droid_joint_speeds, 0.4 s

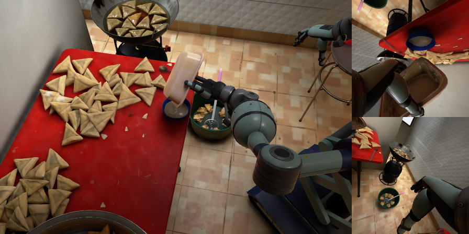R joints 107 10 -82 111 -108 100 -83, 448 69 179, 0 0 -100, 100 0 0, 96, tips 15 -12 123, 21 106 124, 4 106 125, -13 107 122. L joints -42 110 22 119 -6 -63 -27, 590 506 178, 64 64 42, -68 22 70, 96, tips 18 9 123, 20 -115 118, 4 -110 124, -12 -112 119. Torso joints 191. Camera 41 903 988, 46 -30 -83, -56 -83 0

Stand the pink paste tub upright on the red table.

[0.00, 0.00, 0.00, 0.00, 0.00, 0.00, 0.00, 0.00, 0.000, 0.000, 0.000, 0.000, 0.000, 0.000, 0.000, 0.000, 0.000, 0.000, 0.000, 0.000, 0.36, 0.07, -0.08, -0.18, 0.88, 0.45, -0.32, 0.04, 0.000, 0.000, 0.000, 0.000, 0.000, 0.000, 0.000, 0.000, 0.000, 0.000, 0.000, 0.000, 0.000]
